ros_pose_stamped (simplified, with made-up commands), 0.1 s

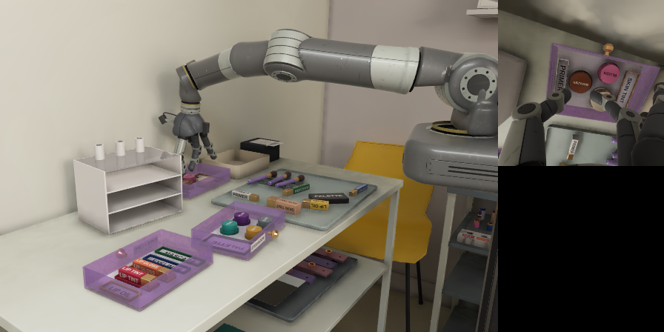R 820 -107 76, 10 -3 -99, 2 -100 3, 33, tips 0 -30 176, 30 124 158, 0 27 178, -30 122 160. Base. Camera 91 1086 460, 38 -88 -26, -92 -40 1
pose: {position: {x: 0.8205, y: -0.1069, z: 0.0758}, orientation: {x: 0.999, y: 0.011, z: 0.049, w: 0.015}}
gripper: {position: 0.0333}
thumb: {thumb_x: 0.0000, thumb_y: -0.0300, thumb_z: 0.1758}
index: {index_x: 0.0303, index_y: 0.1237, index_z: 0.1575}
middle: {middle_x: 0.0000, middle_y: 0.0266, middle_z: 0.1781}
ring: {ring_x: -0.0303, ring_y: 0.1216, ring_z: 0.1598}
base: {forward: 0.0000, left: 0.0000, turn_left: 0.000}

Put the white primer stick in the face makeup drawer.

pose: {position: {x: 0.7883, y: -0.1059, z: 0.0915}, orientation: {x: 0.998, y: -0.009, z: 0.054, w: 0.019}}
gripper: {position: 0.0272}
thumb: {thumb_x: 0.0000, thumb_y: -0.0270, thumb_z: 0.1753}
index: {index_x: 0.0303, index_y: 0.1235, index_z: 0.1577}
middle: {middle_x: 0.0000, middle_y: 0.0222, middle_z: 0.1772}
ring: {ring_x: -0.0303, ring_y: 0.1235, ring_z: 0.1579}
base: {forward: -0.0001, left: 0.0000, turn_left: 0.000}
